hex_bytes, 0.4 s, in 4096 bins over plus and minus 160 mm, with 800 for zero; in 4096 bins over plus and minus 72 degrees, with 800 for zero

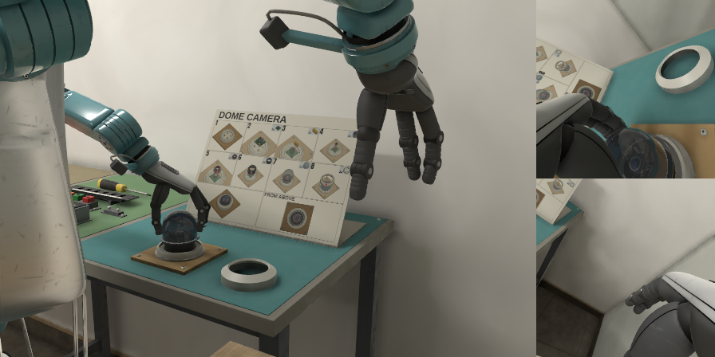R 130 118 508, 0 100 0, 71 0 70, 96, tips 15 -12 123, 21 106 124, 4 106 125. L -176 327 961, 1 100 1, -97 2 -25, 64, tips 16 -8 125, 21 -86 125, 4 -87 125. Base. Camera 392, 0 23 97, 100 -1 0

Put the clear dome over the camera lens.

8008008008008008000008008008008008008008008008007FA7FF8728008008007C4800800800800800800800800800800800800
